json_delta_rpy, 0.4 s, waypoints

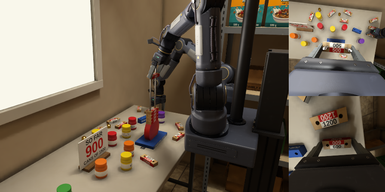R 519 -368 17, 0 0 -100, -27 -96 0, 99. L 388 -1 375, 40 0 -92, 1 -100 0, 90. Base. Camera -111 1067 626, 44 -85 -30, -89 -46 1

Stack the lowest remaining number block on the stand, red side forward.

{"right": {"position": {"x": 0.9, "y": -0.6, "z": 0.6}, "grip": 0.76}, "left": {"position": {"x": -0.1, "y": -0.1, "z": -43.5}, "rotation": {"roll": -0.2, "pitch": -4.0, "yaw": -0.2}, "grip": 0.76}, "base": {"forward": 0.2, "left": -0.1, "turn_left": 0.0}}
